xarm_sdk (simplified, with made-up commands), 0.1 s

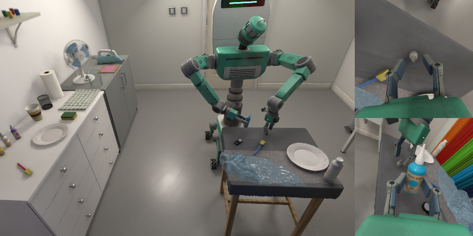R 539 -64 97, 50 81 -29, 86 -42 29, 33. L 568 82 43, 0 0 -100, -54 84 0, 41. Base. Camera 1677 -527 1009, -80 -1 -60, 3 100 -4
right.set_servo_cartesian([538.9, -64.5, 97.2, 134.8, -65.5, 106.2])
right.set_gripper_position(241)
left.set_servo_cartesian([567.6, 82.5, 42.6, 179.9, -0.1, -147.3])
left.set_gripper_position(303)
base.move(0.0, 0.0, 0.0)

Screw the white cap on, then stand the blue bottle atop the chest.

right.set_servo_cartesian([538.7, -64.5, 97.4, 134.8, -65.6, 106.3])
right.set_gripper_position(0)
left.set_servo_cartesian([566.9, 82.6, 25.0, 180.0, 0.0, -147.3])
base.move(0.0, 0.2, 0.0)
